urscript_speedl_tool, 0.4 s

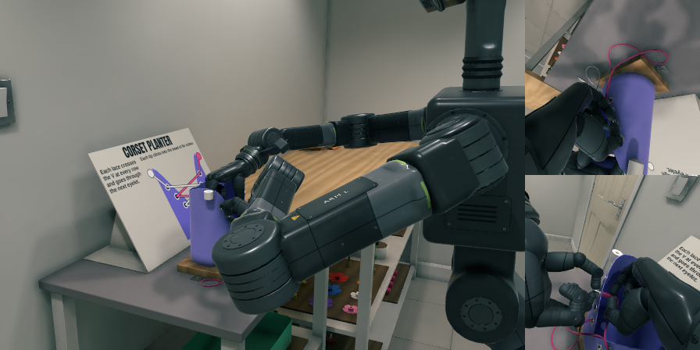R -90 364 1052, -11 90 -41, -84 -31 -45, 0, tips 17 36 107, 19 52 108, 7 45 63, -11 43 56, -22 42 51. L -73 361 1039, -77 16 62, -46 -82 -36, 0, tips 17 -33 107, 19 -52 108, 7 -44 74, -10 -40 66, -22 -39 60. Base. Camera 500, 0 25 97, 100 -1 0

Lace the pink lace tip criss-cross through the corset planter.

speedl(in_tool([0.000, 0.000, 0.000, 0.00, 0.00, 0.00]), a=5) # right
rq_move(255) # right
set_thumb([0.000, 0.000, 0.000]) # right
set_index([0.000, 0.000, 0.000]) # right
set_middle([0.000, 0.000, 0.000]) # right
set_ring([0.000, 0.000, 0.000]) # right
set_little([0.000, 0.000, 0.000]) # right
speedl(in_tool([0.000, 0.000, 0.000, 0.00, 0.00, 0.00]), a=5) # left
rq_move(255) # left
set_thumb([0.003, -0.012, -0.007]) # left
set_index([0.002, 0.012, -0.007]) # left
set_middle([0.000, 0.000, -0.010]) # left
set_ring([0.000, 0.000, -0.011]) # left
set_little([0.003, -0.003, -0.007]) # left
set_base([0.000, 0.000, 0.000])
